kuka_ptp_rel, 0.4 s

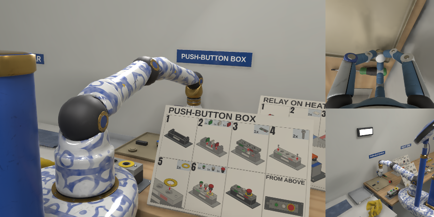R joints -6 71 -32 42 33 68 3, 724 -60 51, 9 -1 -100, 94 -33 9, 20, tips 0 -17 145, 15 9 145, -17 11 145. Torso joints 581. Base. Camera -474 -435 468, 89 39 -23, 41 -91 3

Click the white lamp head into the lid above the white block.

PTP_REL {A1 -3.84, A2 -12.83, A3 -0.60, A4 17.39, A5 3.42, A6 -7.41, A7 3.10}
GRIP(21.0)
